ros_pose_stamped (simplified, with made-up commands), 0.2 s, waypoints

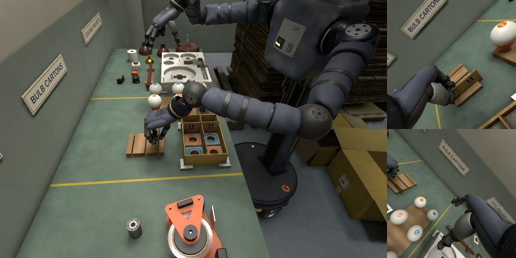R 581 -152 261, 0 0 -100, 100 0 0, 96, tips 15 -12 123, 23 106 124, 6 106 125, -10 41 66, -21 39 60. L 693 140 70, 9 -3 -100, -91 41 -9, 1, tips 15 -36 125, 21 -53 126, 4 -52 125, -12 -51 122, -28 -53 109. Camera 774 657 574, -28 -68 -67, -94 35 4
right_pose: {position: {x: 0.5810, y: -0.1523, z: 0.2613}, orientation: {x: -0.707, y: -0.707, z: 0.000, w: 0.000}}
right_gripper: {position: 0.0960}
right_thumb: {thumb_x: 0.0150, thumb_y: -0.0123, thumb_z: 0.1230}
right_index: {index_x: 0.0232, index_y: 0.1055, index_z: 0.1243}
right_middle: {middle_x: 0.0061, middle_y: 0.1063, middle_z: 0.1253}
right_ring: {ring_x: -0.0098, ring_y: 0.0405, ring_z: 0.0661}
right_little: {little_x: -0.0215, little_y: 0.0388, little_z: 0.0599}
left_pose: {position: {x: 0.6929, y: 0.1395, z: 0.0697}, orientation: {x: -0.543, y: 0.838, z: -0.036, w: 0.030}}
left_gripper: {position: 0.0010}
left_thumb: {thumb_x: 0.0154, thumb_y: -0.0360, thumb_z: 0.1247}
left_index: {index_x: 0.0215, index_y: -0.0525, index_z: 0.1262}
left_middle: {middle_x: 0.0040, middle_y: -0.0516, middle_z: 0.1254}
left_ring: {ring_x: -0.0123, ring_y: -0.0511, ring_z: 0.1219}
left_little: {little_x: -0.0279, little_y: -0.0531, little_z: 0.1090}

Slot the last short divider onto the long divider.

right_pose: {position: {x: 0.5812, y: -0.1523, z: 0.2612}, orientation: {x: -0.707, y: -0.707, z: 0.000, w: 0.000}}
right_thumb: {thumb_x: 0.0149, thumb_y: -0.0120, thumb_z: 0.1231}
right_index: {index_x: 0.0226, index_y: 0.1056, index_z: 0.1243}
right_middle: {middle_x: 0.0054, middle_y: 0.1063, middle_z: 0.1253}
right_ring: {ring_x: -0.0098, ring_y: 0.0407, ring_z: 0.0661}
right_little: {little_x: -0.0213, little_y: 0.0388, little_z: 0.0598}
left_pose: {position: {x: 0.6930, y: 0.1395, z: 0.0705}, orientation: {x: -0.543, y: 0.838, z: -0.036, w: 0.030}}
left_gripper: {position: 0.0000}
left_thumb: {thumb_x: 0.0163, thumb_y: -0.0520, thumb_z: 0.1187}
left_index: {index_x: 0.0205, index_y: -0.0425, index_z: 0.1222}
left_middle: {middle_x: 0.0040, middle_y: -0.0496, middle_z: 0.1234}
left_ring: {ring_x: -0.0122, ring_y: -0.0475, ring_z: 0.1219}
left_little: {little_x: -0.0278, little_y: -0.0493, little_z: 0.1089}
